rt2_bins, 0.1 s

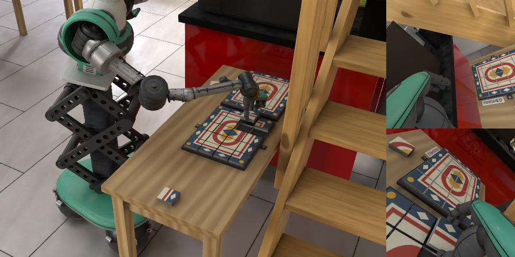R 627 -105 47, 0 0 -100, 33 94 0, 51, tips 15 13 125, 24 79 126, 6 79 126, -10 43 56, -22 42 51. L 479 275 382, 0 0 -100, -100 0 0, 96, tips 15 12 123, 21 -106 124, 4 -106 125, -13 -107 122, -28 -104 102. Camera 625 -1619 1081, -12 79 -60, 99 15 1

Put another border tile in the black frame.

0 128 128 128 128 128 128 160 128 128 128 128 128 128 128 128 128 128 128 128 128 128 128 128 128 128 128 128 128 0 128 128 128 128 128 128 128 128 128 128 128 128 128 128 128
